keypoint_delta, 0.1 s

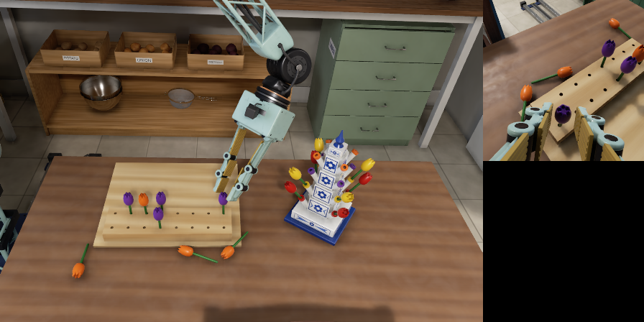R 3 753 743, -40 79 -47, -74 4 68, 34. Base. Camera 870, 3 66 75, 100 -5 0

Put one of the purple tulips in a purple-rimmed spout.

R494511493501500500501500500 B500500500
